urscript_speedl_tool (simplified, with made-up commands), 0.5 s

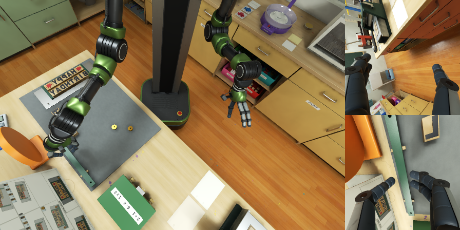R -398 798 157, -14 98 -11, 76 18 62, 31, tips 0 -24 146, 12 23 146, -12 23 147. L 382 694 304, 15 62 -77, -11 78 61, 126, tips 0 75 145, 12 -74 147, -12 -74 147. Base. Camera 869, 10 91 41, 99 -10 0

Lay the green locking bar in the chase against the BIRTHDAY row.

right: speedl(in_tool([-0.022, -0.007, 0.003, 0.02, -0.02, -0.10]), a=5)
right: rq_move(192)
right: set_thumb([0.000, 0.000, 0.000])
right: set_index([0.000, 0.000, 0.000])
right: set_middle([0.000, 0.000, 0.000])
left: speedl(in_tool([0.000, 0.000, 0.000, 0.00, 0.00, 0.00]), a=5)
left: rq_move(0)
left: set_thumb([0.000, 0.000, 0.000])
left: set_index([0.000, 0.000, 0.000])
left: set_middle([0.000, 0.000, 0.000])
set_base([0.000, 0.000, 0.000])
